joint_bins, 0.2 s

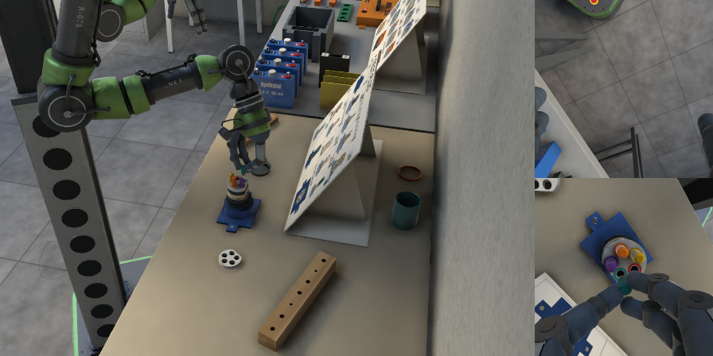R joints -3 -27 126 -31 -87 -120, 290 -257 991, -13 7 -99, -48 87 12, 0, tips 0 -9 145, 12 11 148, -12 3 145. L joints 31 -16 126 -42 -105 -104, 272 420 1042, 0 0 -100, -51 86 0, 126, tips 0 75 145, 12 -74 147, -12 -74 147. Torso joints 813. Base. Camera 55 -1268 1802, 21 74 -64, 96 -27 0

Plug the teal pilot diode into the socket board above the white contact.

128 128 123 128 132 131 0 128 128 128 128 128 128 128 128 128 128 128 128 128 128 128 255 128 128 128 128 128 128 128 128 128 128 128 128 128
